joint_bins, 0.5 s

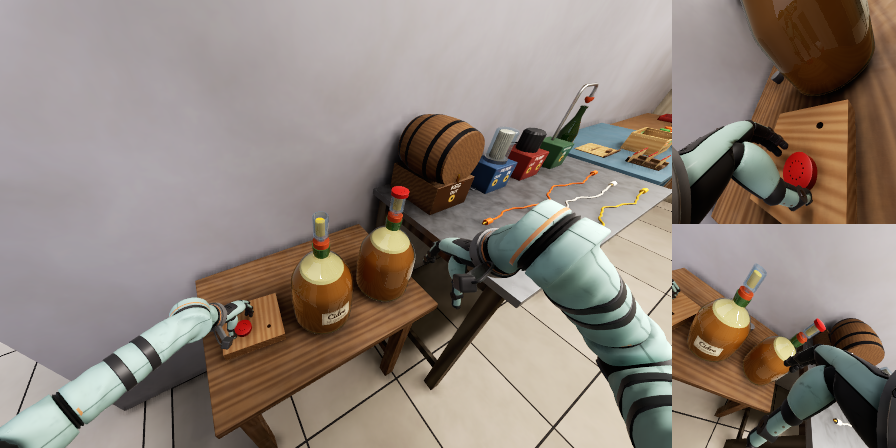R joints 35 55 -1 144 117 -150 115, 385 -255 1041, 0 0 -100, 100 0 0, 81, tips 13 -10 103, 18 89 104, 3 90 105. L joints 39 39 -47 81 55 -50 28, 542 179 723, 0 0 -100, -88 48 0, 56, tips 13 -5 105, 18 -74 105, 3 -73 105. Torso joints 250. Base. Camera 144 -15 1388, 77 -14 -63, -17 -99 2

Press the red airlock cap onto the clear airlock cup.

128 128 128 128 128 128 128 255 128 128 128 128 128 128 128 128 128 127 124 126 120 125 136 123 172 128 126 128 128 130 128 128 130 128 128 128 128 128
